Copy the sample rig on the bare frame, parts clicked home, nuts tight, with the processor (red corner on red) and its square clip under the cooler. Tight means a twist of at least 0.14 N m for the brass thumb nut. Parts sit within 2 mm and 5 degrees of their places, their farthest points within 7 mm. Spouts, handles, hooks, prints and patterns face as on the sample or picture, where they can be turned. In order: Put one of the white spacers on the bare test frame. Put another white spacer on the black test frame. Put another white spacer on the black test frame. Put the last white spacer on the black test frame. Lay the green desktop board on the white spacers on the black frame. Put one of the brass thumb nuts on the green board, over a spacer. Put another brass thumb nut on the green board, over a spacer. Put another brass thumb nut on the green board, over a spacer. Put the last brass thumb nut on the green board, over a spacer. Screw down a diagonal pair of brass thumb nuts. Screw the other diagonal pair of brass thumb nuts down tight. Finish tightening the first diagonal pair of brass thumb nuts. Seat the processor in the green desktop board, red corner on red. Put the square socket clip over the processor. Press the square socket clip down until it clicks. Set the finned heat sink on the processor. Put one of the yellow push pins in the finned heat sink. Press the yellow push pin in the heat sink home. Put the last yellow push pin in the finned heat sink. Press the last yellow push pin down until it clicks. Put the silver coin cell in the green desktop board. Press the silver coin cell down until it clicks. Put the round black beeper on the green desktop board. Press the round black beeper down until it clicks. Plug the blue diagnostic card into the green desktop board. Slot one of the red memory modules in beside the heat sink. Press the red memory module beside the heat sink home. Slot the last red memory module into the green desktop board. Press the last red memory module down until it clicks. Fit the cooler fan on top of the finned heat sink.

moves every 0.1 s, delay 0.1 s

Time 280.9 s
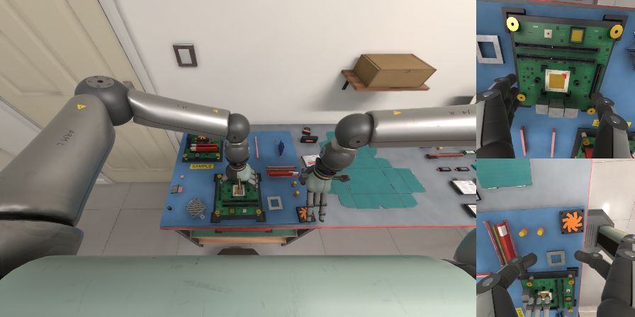C554 R562639312500600499502499400056t500462635i523601631m500536636r477602629e623534290 L499648326504600500400504502117t500568645i523433647m500434647r477433647e429548323 E500554

L443498498492532503500t500492500i500511500m500511500r500511500
L436500497490537505500i500510500m500511500r500511500
L437499497490538506500t500494500i500510500m500511500r500511500
L436499497491538507500t500494500i500511500m500511500r500512500e485484493
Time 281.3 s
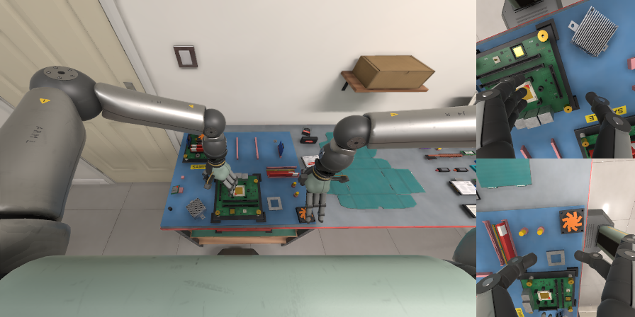C554 R563640312500600499503499400056t500462635i523601631m500536636r477602629e624535290 L477649326497599488411502545095t500559646i523446647m500447647r477446647e416543320 E500554

L436499496493538508500t500492500i500511500m500511500r500512500e487482493
L437499496494538509500t500491499i500511500m500511500r500512500e490485494
L438499496495538510500t500491499i500511500m500511500r500512500e492487495
L440500496497536510500t500490500i500511500m500512500r500512500e490490494
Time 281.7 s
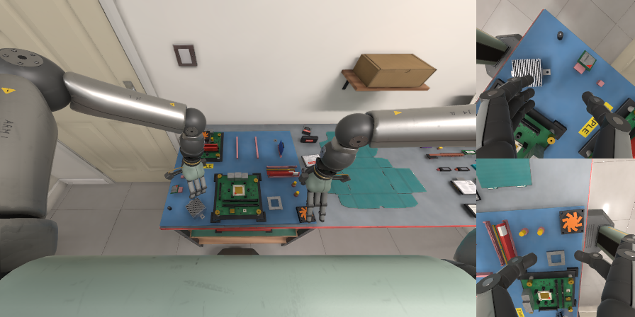C554 R563639312500600500502500400056t500462635i523601631m500536636r477602629e624534290 L448647324477596485449501586075t500552646i523458647m500460647r477460647e408535317 E500554

L444501496499533509500t500490500i500512500m500512500r500512500e489492493
L457506496500525507500t500490500i500512500m500512500r500512500
L472514497500514504500t500490500i500512500m500512500r500512500e491511498
L487518498500505502500t500489500i500512500m500512500r500512500e494518501
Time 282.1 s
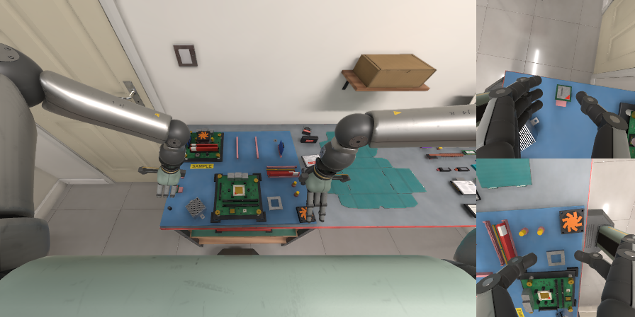C554 R563639312500600499502499400056t500462635i523601631m500536636r477602629e624534290 L425649324460592498494500600051t500542645i523471647m500473647r477473647e403532314 E500554

L494515499t500488500i500512500m500513500r500512500
L499509500t500488499i500512499m500506499r500506499
Lt500487499i500507499m500506499r500506499
Lt500487500i500505500
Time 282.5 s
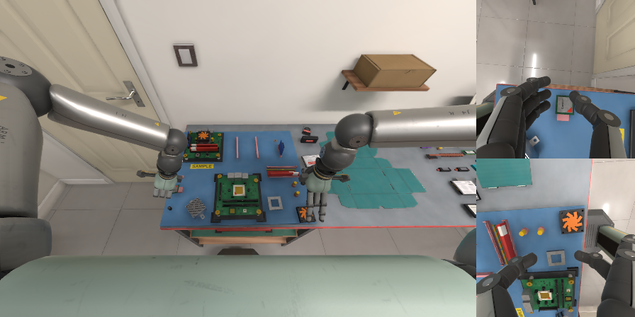C554 R563639312500600499502499400056t500462635i523601631m500536636r477602629e624534290 L421655324459591500499500600026t500530645i523485647m500486647r477486647e402537314 E500554

Lt500488500i500502500r500503500
Li500501500m500500501r500499500
Lt500498499i500503499m500503500r500502500
Lt500499500i500501500m500501500r500501500
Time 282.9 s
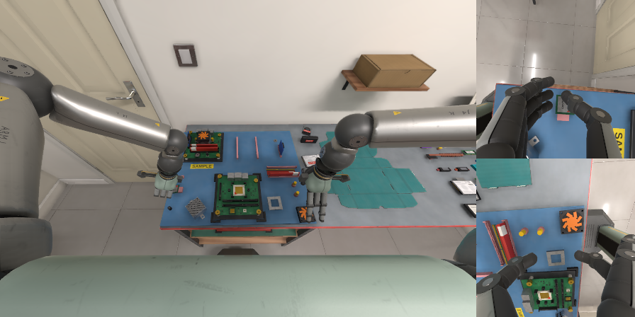C554 R563639312500600499502499400056t500462635i523601631m500536636r477602629e624534290 L421655324459591500499500600011t500517645i523489647m500489647r477489646e402537315 E500554

Lt500496500
Lt500497500i500501500m500501500r500499500
Lt500496499m500502499r500501500
Lt500498500i500499500m500499500r500500501
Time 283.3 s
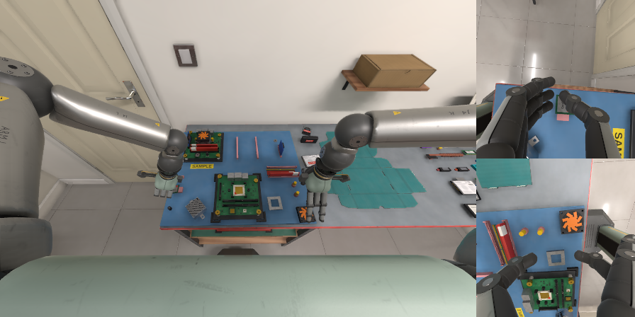C554 R563639312500600499502499400056t500462635i523601631m500536636r477602629e624534290 L421655324459591500499500600007t500514645i523490647m500490647r477490646e402537314 E500554

Li500499500m500499500
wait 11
L501499499
hold
hold
hold
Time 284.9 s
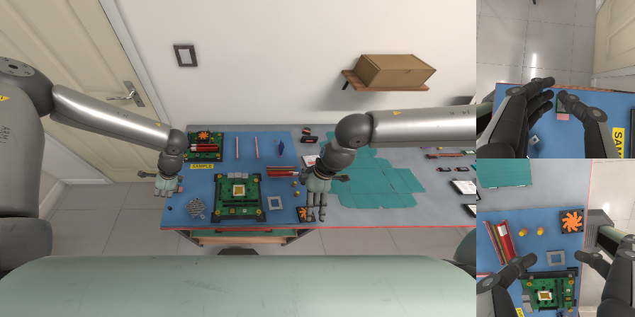C554 R563639312500600499502499400056t500462635i523601631m500536636r477602629e624534290 L422655324459591500499500600005t500512645i523490647m500490646r477490647e402537315 E500554

L500505499
L500511500
L501514500
L501514501
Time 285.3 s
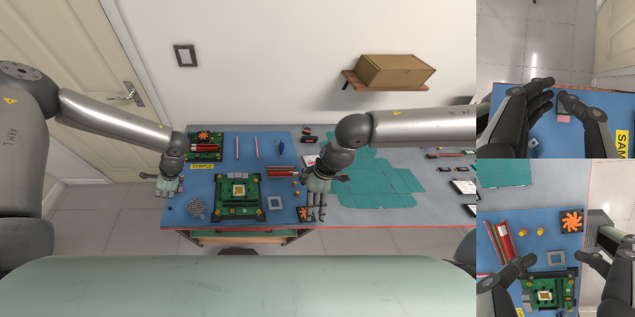C554 R563639312500600499502499400056t500462635i523601631m500536636r477602629e624534290 L422658324459591499498500600005t500512645i523490647m500490646r477490647e402539315 E500554

L500510503
L500504505
L500501507
L500500507
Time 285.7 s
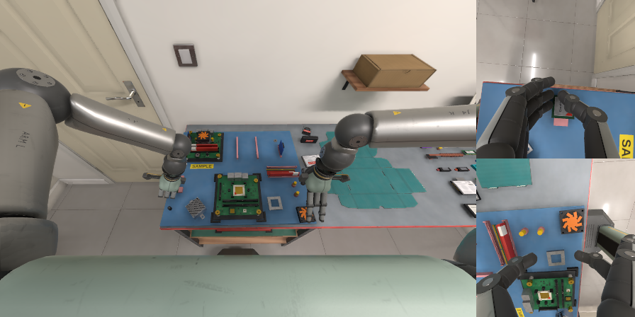C554 R563639312500600499502499400056t500462635i523601631m500536636r477602629e624534290 L422662326458591500498500600005t500512645i523490647m500490646r477490647e404543316 E500554

L500499508r500500499
L500499508
L500499507
L500500506
